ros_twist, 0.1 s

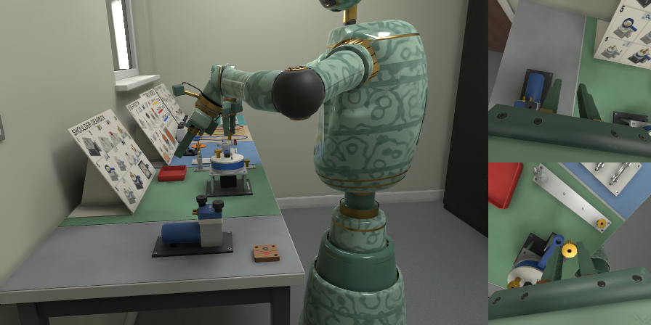R 476 -141 987, 1 -1 -100, -43 -90 0, 24. L 477 347 1038, 56 13 -82, 24 -97 0, 28. Base. Camera 115 1210 1268, 21 -94 -28, -98 -21 -3

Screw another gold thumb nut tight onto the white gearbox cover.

right_twist: {linear: {x: -0.050, y: 0.188, z: 0.119}, angular: {x: 0.03, y: 0.05, z: 1.32}}
right_gripper: {position: 0.000}
left_twist: {linear: {x: 0.000, y: 0.000, z: 0.000}, angular: {x: 0.00, y: 0.00, z: 0.00}}
left_gripper: {position: 0.028}
cmd_vel: {linear: {x: 0.000, y: 0.000}, angular: {z: 0.00}}
